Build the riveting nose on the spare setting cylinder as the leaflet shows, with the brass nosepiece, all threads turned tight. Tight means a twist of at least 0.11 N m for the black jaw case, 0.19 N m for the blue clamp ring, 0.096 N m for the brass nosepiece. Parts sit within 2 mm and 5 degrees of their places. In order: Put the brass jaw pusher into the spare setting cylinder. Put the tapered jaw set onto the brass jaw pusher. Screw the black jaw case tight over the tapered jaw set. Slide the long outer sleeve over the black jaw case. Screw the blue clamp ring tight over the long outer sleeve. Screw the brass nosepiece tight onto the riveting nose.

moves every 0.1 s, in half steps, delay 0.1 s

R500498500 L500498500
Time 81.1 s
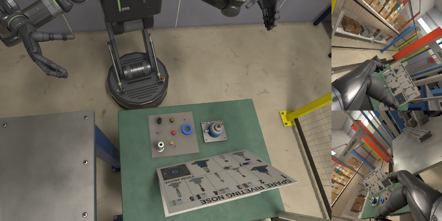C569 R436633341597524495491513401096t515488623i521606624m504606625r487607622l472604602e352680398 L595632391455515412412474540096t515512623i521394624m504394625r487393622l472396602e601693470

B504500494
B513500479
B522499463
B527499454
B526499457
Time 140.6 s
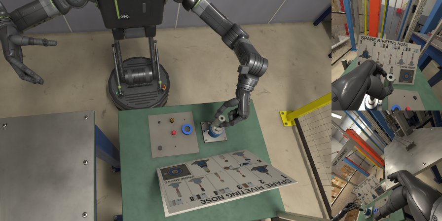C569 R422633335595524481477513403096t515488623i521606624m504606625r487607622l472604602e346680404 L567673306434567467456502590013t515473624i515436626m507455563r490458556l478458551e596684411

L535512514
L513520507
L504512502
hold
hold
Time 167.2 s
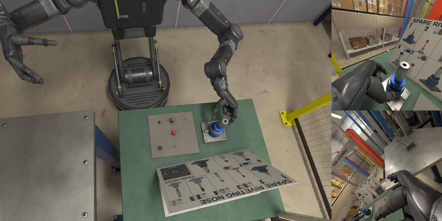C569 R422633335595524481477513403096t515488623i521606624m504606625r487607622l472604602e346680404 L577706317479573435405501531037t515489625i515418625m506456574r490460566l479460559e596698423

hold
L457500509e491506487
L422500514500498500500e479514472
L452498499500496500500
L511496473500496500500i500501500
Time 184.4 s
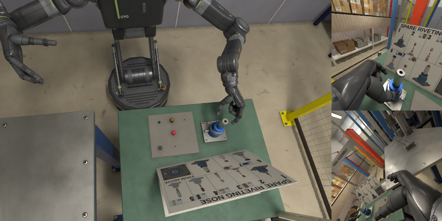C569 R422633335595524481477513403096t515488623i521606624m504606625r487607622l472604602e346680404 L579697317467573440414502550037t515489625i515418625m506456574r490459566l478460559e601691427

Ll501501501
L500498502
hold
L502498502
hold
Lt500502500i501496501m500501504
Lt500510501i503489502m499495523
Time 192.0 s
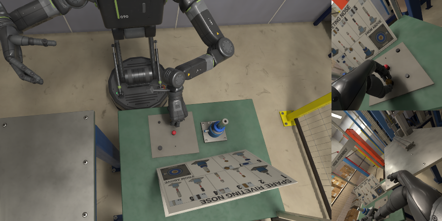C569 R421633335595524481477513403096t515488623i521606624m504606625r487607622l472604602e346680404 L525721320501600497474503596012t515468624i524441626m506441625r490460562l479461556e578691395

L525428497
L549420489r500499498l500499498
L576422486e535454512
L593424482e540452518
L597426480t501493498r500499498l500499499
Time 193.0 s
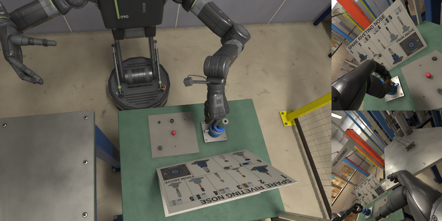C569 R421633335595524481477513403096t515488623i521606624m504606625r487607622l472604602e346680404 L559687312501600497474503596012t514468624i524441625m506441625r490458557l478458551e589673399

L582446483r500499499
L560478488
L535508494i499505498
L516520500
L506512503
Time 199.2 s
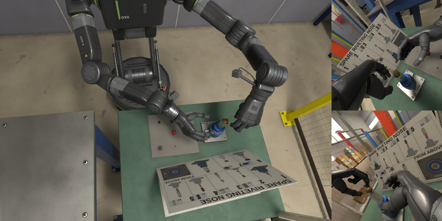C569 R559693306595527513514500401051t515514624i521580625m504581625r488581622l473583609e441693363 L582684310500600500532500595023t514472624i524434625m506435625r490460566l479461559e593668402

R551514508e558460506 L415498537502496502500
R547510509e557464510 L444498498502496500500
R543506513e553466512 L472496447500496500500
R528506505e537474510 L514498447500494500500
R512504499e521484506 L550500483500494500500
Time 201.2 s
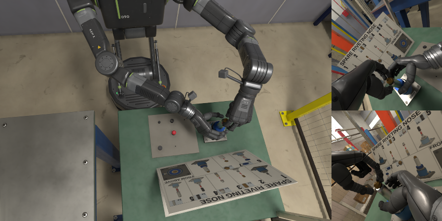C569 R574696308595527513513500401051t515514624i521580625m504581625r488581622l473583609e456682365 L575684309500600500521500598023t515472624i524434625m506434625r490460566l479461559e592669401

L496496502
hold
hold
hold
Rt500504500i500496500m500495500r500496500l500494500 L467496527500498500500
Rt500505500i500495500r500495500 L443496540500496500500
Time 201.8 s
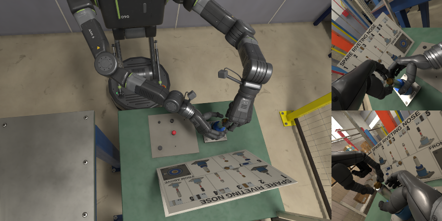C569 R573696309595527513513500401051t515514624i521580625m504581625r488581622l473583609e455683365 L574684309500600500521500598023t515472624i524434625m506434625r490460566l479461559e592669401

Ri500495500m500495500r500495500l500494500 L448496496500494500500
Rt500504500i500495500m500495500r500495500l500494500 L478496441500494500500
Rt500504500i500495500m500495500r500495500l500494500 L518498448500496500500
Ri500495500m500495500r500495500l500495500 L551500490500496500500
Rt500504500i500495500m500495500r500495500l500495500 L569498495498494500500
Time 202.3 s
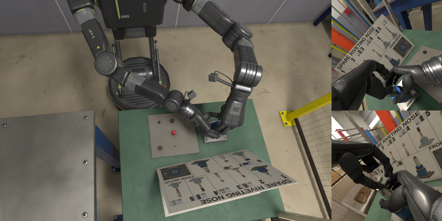C569 R573696309595527513513500401037t515520624i521573625m504573625r488574622l473573609e455683365 L567684305500600500518500598023t515472624i524434625m506434625r490460566l479461559e588668397

Rt500504500i500495500m500495500r500495500l500495500 L568496483498494500500
Rt500504500i500495500m500495500r500495500l500495500 L561498515500494498500t491500500e518492518
Rt500504500i500499500m500499500r500495500l500495500 L548500556500494498500
Rt500504500r500495500l500495500 L491500547500494500500t494494499
Rt500501500i500499500m500499500r500494500l500499500 L438494511t498498500
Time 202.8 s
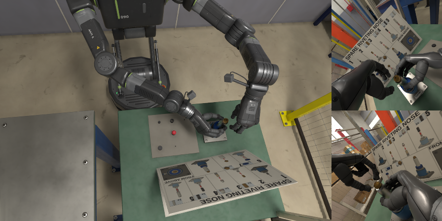C569 R573696309595527513513500401026t515525624i521566626m504566626r488566622l472565609e455683365 L582684309500600500513500599025t517474625i524434625m506434625r490460566l479461559e593668403

Rt501511497i500493498m500496498r500498499 L407494508500496500500
Rt502521493i500487496m500493497r500496498l501499500 L407496522500496500500
Rt503528490i499486495m500492497r500495498 L445496488500494500500
Ri499488496m500493498r501495499 L486496442500494500500
Ri499487496m500492498l501498500 L526498450
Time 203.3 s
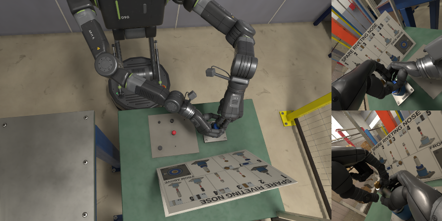C569 R574696309595527513513500401021t515528624i521562624m504565625r487564622l472565609e455683365 L567684312500600500508500600023t515472625i524434625m506434626r490460566l479461559e592670402

L551498496500496498500
Ri500488496r500495498l501498500 L568496503498494500500
Rl501498499 L570496490498494500500
L560498519500494498500e521494526
L532498560500494498500t490490498
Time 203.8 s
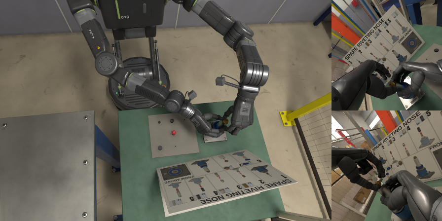C569 R574696309595527512513499401020t515529624i521563625m504565625r487564622l472564609e456683365 L577684305499600500504500600031t522481626i524434625m506434625r490460566l479461559e590668399

L478496550t498498499
L437496507500496500500
L410498496500496500500t502501500
L404498510500496502500i501500500
L444496482500496500500
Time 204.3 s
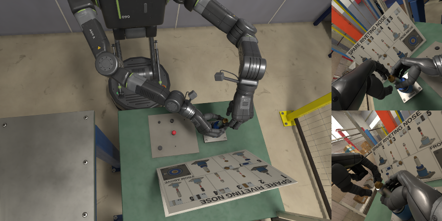C569 R574696309595527513513500401020t515528624i521561624m504564625r487564621l472564609e455683365 L573684311500600500499500600025t514472624i523432626m506433626r490460566l479461559e593669403

L490496441500494500500
L531496457
L552498502500494500500
Rt501526491m501492497r501496499l501499500 L567496509
L571496496500494498500
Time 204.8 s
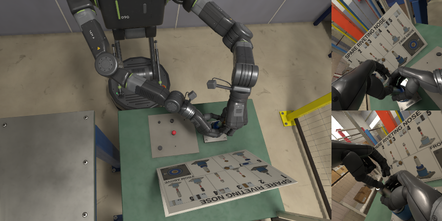C569 R574696309595527513514500401020t515528624i521562625m504564625r487564622l472564609e455683365 L571684305499600500495500600023t518472624i524434625m506434625r490460566l479461559e589668398

L556498524500494498500t491497500
L523498565498494500500t492491499e546508557
L475498548498494500500t498497500
L437496501
L409498488502496500500t501500500
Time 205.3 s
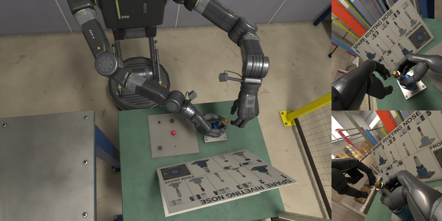C569 R574696309595528513513500401020t515528624i521562625m504564625r488564622l472565609e455683365 L581684313500600499490501600023t513472625i524434625m506435625r490460566l479461559e596669406

L405496502502496500500t501501500
L448496478
L501496440500494500500
L537496460500494500500
L551498508500494500500
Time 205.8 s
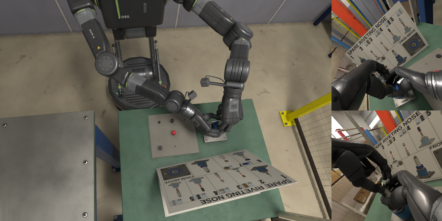C569 R574696309595527513513500401020t515528624i521562625m504564625r488564622l472565609e455683365 L567684306500600500486500599023t515472625i524434625m506434625r490460566l479461559e588668397

L567496517
L570496504498494498500
L553498532500494498500e529498533
Rt501525491m500490496 L531500570500494498500t481493499
L487502545500496500500t485491498
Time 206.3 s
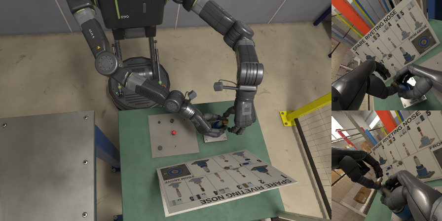C569 R574696309595527513513500401020t515529624i521563625m504565626r488565622l472565609e456683365 L579684307500600500482500598031t526480626i524434625m506434625r490460566l479461559e591668400

L445500488t497498499
L446498464t502500500
L468496478
hold
hold
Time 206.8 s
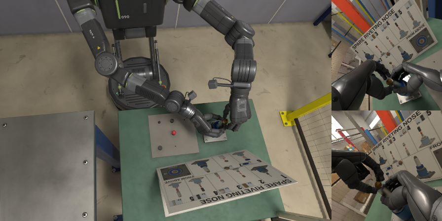C569 R574696309595527513514500401020t515528624i521562625m504564625r488564622l472565609e455683365 L574685308500600500480500598023t514472624i524434625m506435625r490460566l479461559e591669400

hold
hold
hold
L494498501
hold
hold
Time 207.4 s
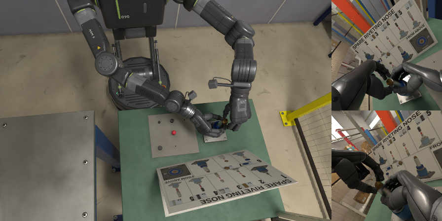C569 R574696309595527513513500401020t515528624i521562625m504564625r488564622l472565609e455683365 L574685309500600500480500598023t515472624i524434625m506435625r490460566l479461559e591669400

hold
Lt500497500i500503500m500503500
Lt500495500i500505500m500505500
Li500505500m500505500
Lt500501500i500505500m500505500
Lt500501500i500505500m500505500
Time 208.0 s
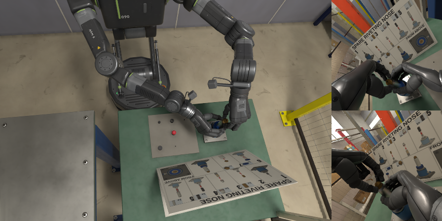C569 R574696309595527513513500401020t515528624i521562625m504564625r488564622l472565609e455683365 L574685309500600500480500598016t515469625i524438625m506439626r490460566l479461559e591669400

Li500505500m500501500
Lt500498500i500501500m500502499
Lt501487497i499505498m500507497r500500499l500500499
Lt502478493i498509496m499511495r500500497l500500497
Lt502478492i498510496m499512494l501500497
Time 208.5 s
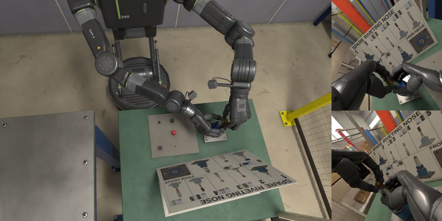C569 R574696309595527513513500401020t515528624i521562625m504564625r488564622l472565609e455683365 L574685308500600500480500598013t515469625i524443625m507440626r490460565l479461559e591669400

L498496504500502500500t502478492i498511496m499514494r500500497
L500496504500516500500i498510496r500500497l501499497
L500498502500530500500
L500498502500538500500t502475491i497511496m499516493r500500497l500500498
L500498504500540500500t501472489i497513495m499516492r500499497l500500498
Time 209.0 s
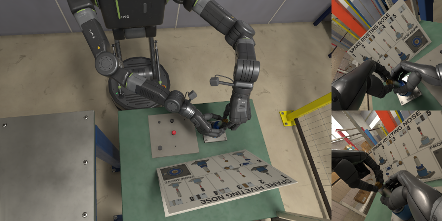C569 R574696309595527513513500401020t515528624i521562625m504564625r488564622l472565609e455683365 L574685308500600500493500600011t517468624i524443625m506441626r490460561l479460554e592669401

Rm501490495l502498500 L500498504500542500500t501469487i497515494m500517491l500500498
L500498504500542500500t500470487r500499498l500499498
L498498502500542500500i497516493r500499498
L494498503502542500500t496470487m498516492l500499499
L491498505502542500500
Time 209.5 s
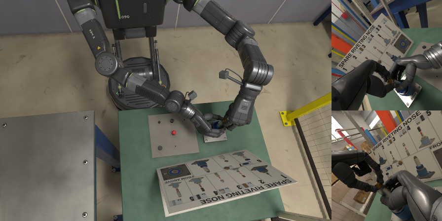C569 R574696309595527513513500401020t515528624i521561624m505563624r488563621l473564609e455683365 L575685308500600499528501596011t522468625i525442626m508442626r490459557l479460552e591669401

L491498505502540502500t493470486m497515492r499499499l500499499
L493498505500528502500
Rt501527490i499490497m500492497r500498500 L493498505
Lt492471487r500499500
L496498504502500500500
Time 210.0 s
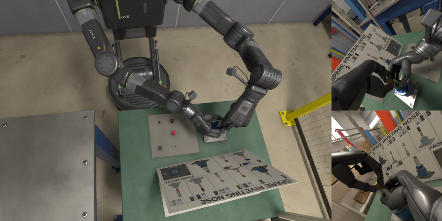C569 R574696308595527512513500401020t515528624i521561624m504563624r488563622l473564609e455683365 L574685308500600499548501588010t521467624i524442626m505443625r490458556l478458551e590669399

Lt491471487
L496496504t495485495i498509497m500507497
L496494504500502500500t501500500i500500501m500501500
L498492502498502500500t500501500i500499500m500499500
Lt500501500i500499500m500498500
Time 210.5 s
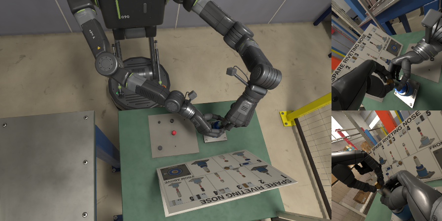C569 R574696308595527512513500401020t515528624i521562625m504563624r488563622l473564609e455683365 L574684308500600499548501588012t521468624i524440627m505443626r490457556l478458551e590669399

Ri500489496r500496499l500499500 Lt500502500i500499499m500497500r500501500
Lt500502499i500498499m500496500
Lt497505500i500494499m500493500r500502503l500501503
Lt496503500m501494500r500502506
Rl501498499 L496496504t496501500i500497500l501502506
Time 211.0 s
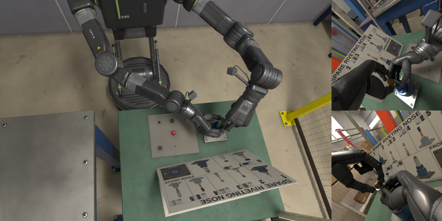C569 R574696308595527513513500401020t515528624i521562625m504564624r487563622l472564609e455683365 L574684308500600498549502587022t520472624i524435625m505437625r490459558l478459552e590668399

Lt496497500i500503500m501504500r500500507l501502507
L496500504t498495500i500505500r500500505
L495502506i500505500m500505500
L495502506t500496500i500505500m500506500
L496498504500502500500t500501500i500505500m500505500
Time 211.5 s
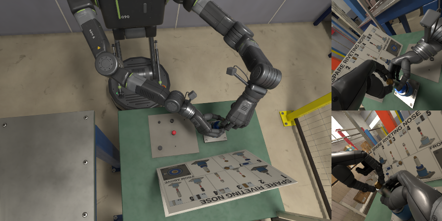C569 R574696308595527513513500401020t515528624i521562625m504563624r487563622l472564609e455683365 L574685309500600498549502587015t515469624i524439625m506440626r490460566l479461560e590669399

L496498502500514500500t500499500i499501500m500501499
L496498504500526500500t501488496i498505498m500506496r500500498l500499499
L498498504500534500500t502476491i498510496m500510494r500500497l501500497
L498496504500536500500t503469487i498514494m499514493l501500497
L496496504500536500500t502472488m499515493r500500497l501500497
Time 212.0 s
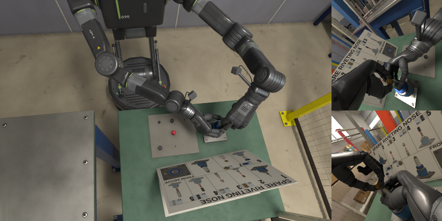C569 R574696308595527513513500401020t515528624i521561625m504563624r487563622l472564609e455683365 L574685308499600498563502578012t516467624i524440625m506441625r490460564l479461558e588668397

L496496504500536500500r500500497l501500497
L496496504500536500500r500500497
L496496504500534498500r500500497l500500498
L495496506500522498500
Lt497473488r500499497l500499498
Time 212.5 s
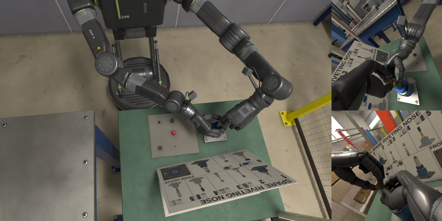C569 R574696308595527513513500401020t515528624i521561624m504563624r487563622l472564609e455683365 L574685308499600498583502556010t520466623i524440625m505443625r490460560l479461554e582663391

L495496506
hold
Lt496474488m501512493r499499499l500499499
Lt497486496i498507498m501506497r500499500
L496494504500500500500t499500500i500501500m499500500r500500501l500500501
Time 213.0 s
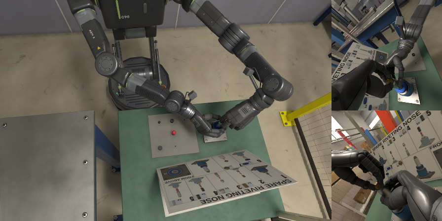C569 R574696308595527513513500401019t515528624i521561624m504563624r487563622l472564609e455683365 L574685308499600498584502555010t520466623i524440625m505443625r490459557l479459552e581662390

Lt500501500i500499500m499499500r500501501l500501501
L496492504t500501500i500499500m499498500
Lt500501499i500498499m500497500
Lt500502500i500497500m500497500
Lt500504500i500496500m500496500
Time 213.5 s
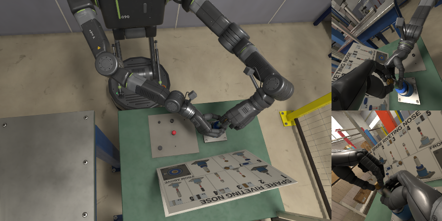C569 R574696308595527513513500401020t515528624i521561624m504563624r487563622l472564609e455683365 L574684308499600498584502555015t520469624i524438625m504440625r490460558l478460553e581662390

Lt500503500i500498500
Lt498501500i500499500m501496500r500500502l500500502
Lt497500500r500500504l501501504
Rt500527490m500493498 Lt497500500i499499500r500501504l500500503
L497496506t497500500m501499500r500500502l500500502
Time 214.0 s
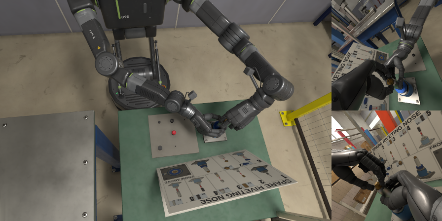C569 R574696308595527513513500401020t515528624i521561624m504563624r487563622l472564609e455683365 L574684308499600498584502555022t517472624i524435625m505435625r490460561l479461556e581662390

Lr500500502l500500502
Lr500500502l501501502
Lr500500502l500500502
Lr500500502l500500502
hold
Rt500520493i499492497m500494497l501499500 Lt500504500i500496500m500496500
Rt500507498i500497499m500498499r500499500 Lt500510500i500491500m500490500
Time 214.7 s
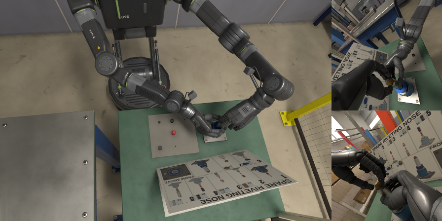C569 R574696309595527513513500401020t515528624i521562624m504563625r487563622l472564609e455683365 L574684309499600498584502555023t515472624i523434625m506434625r490460565l478461559e581662390

R494498503t500499500i500501500m500501500r500501500l500501500 L498494504t500510500i500491500m500490500
R494498503500500500500t500499500m500501500r500501500l500501500 Li500494500
R492496503t500499500i500502500m500502500r500502500l500502500 L496492504
R486494502t500499500i500502500m500502500r500503500l500503500 L496486504
R478492502t500495500i500506500m500506500r500507500l500507500 L498474502
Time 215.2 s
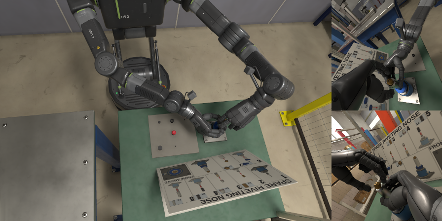C569 R573696308595527513513500401025t515525625i521564625m504566625r487565622l472565609e455683365 L574684309499600498584502555043t515482624i523424625m506424625r490460566l478461560e581662390

R462488500t500489499i500513500m500511500r500511500l500512500e460496480 L498456504
R444482496t500485499i500518500m500515500r500515500l500516501 L495442508
R426472494t500488500m500513500r500513500l501511501 L489428523e505466509
R418464493t500494500i500507500r500508499l501508500 L483422542e524476521
R420456493m500503500e422490477 L481430560
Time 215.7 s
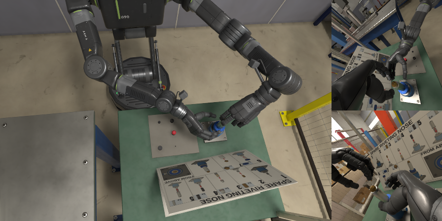C569 R563693307595527512513500401056t515511624i521582625m504581625r487581622l472583610e443683360 L574673310499600498584502555044t515482624i523424625m506424625r490460566l478461560e580656390

R432454497e433482483 L480448568
R446456496l500501500 L483466561
R460466498 L485476547
R476480499 L489484529
R486488500 L492490515
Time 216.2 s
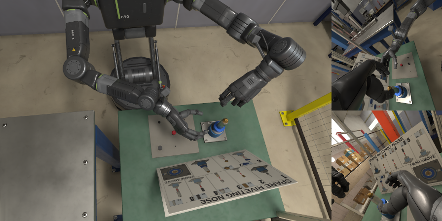C569 R548683305595527512513500401060t515509624i521584625m504584625r487584621l472587609e427680356 L570661324499600497584502555044t515482624i523424625m506424625r490460566l478461560e589657398

L495494508
R496496502
hold
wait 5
L498498500
hold
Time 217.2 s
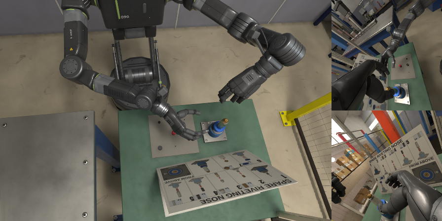C569 R546682305595527513513500401060t515509624i521584625m504584625r487584621l472587609e426679356 L569660326499600498584502555044t515482624i523424625m506424625r490460566l478461560e590657399

hold
hold
hold
hold
hold
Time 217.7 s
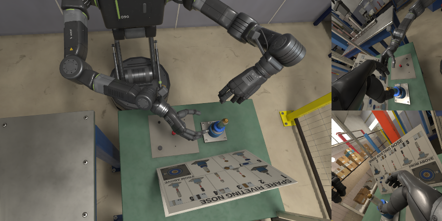C569 R546682305595527513513500401060t515509624i521584625m504584625r487584621l472587609e426679356 L569660325499600498584502555044t515482624i523424625m506424625r490460566l478461560e590657399

hold
hold
hold
hold
